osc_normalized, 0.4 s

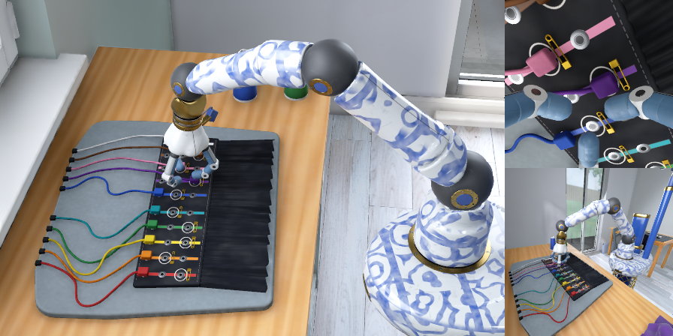R 568 -248 50, 11 -2 -99, -36 93 -6, 31, tips 0 -24 132, 20 11 132, -20 12 133. Camera 545 1085 1245, -7 -75 -66, -99 11 -2

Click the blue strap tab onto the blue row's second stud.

[0.291, 0.116, -0.024, 0.000, 0.000, 0.000, 0.57, 0.000, 0.000, 0.000, 0.000, 0.000, 0.000, 0.000, 0.000, 0.000]
